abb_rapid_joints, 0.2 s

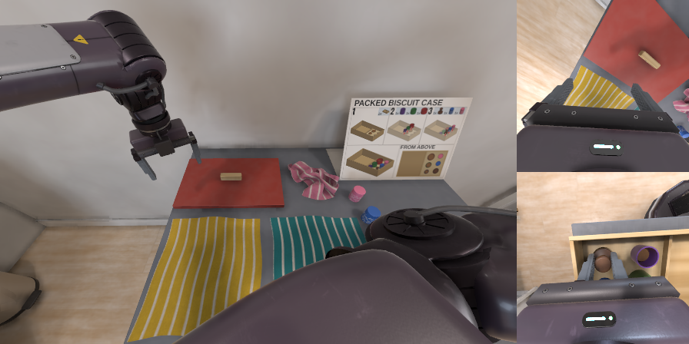R joints 46 141 -114 83 -54 33 -119, -186 -651 55, -23 12 -96, 47 88 0, 29. L joints 126 2 -114 76 -78 40 160, 512 -9 198, 0 0 -100, 0 -100 0, 110. Torso joints 627. Base. Head -30 48. Camera 121 -41 536, 58 -33 -75, -50 -87 0
T_ROB_R: MoveAbsJ [45.6,141.3,-114.3,83.0,-54.1,32.5,-118.9], vmax, fine, tool0;
T_ROB_R: g_MoveTo 28.8;
T_ROB_L: MoveAbsJ [126.0,2.4,-114.3,75.9,-77.9,40.1,159.9], vmax, fine, tool0;
T_ROB_L: g_MoveTo 110.0;
Set_torso [626.7];
Set_base [0.0,0.0,0.0];
Set_head [-29.9,48.0];

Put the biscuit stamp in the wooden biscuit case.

T_ROB_R: MoveAbsJ [45.8,141.7,-114.4,83.2,-53.8,32.6,-119.0], vmax, fine, tool0;
T_ROB_R: g_MoveTo 39.8;
T_ROB_L: MoveAbsJ [126.1,2.4,-114.3,75.9,-78.0,40.2,159.9], vmax, fine, tool0;
Set_base [-0.2,0.0,0.0];
Set_head [-29.8,48.0];
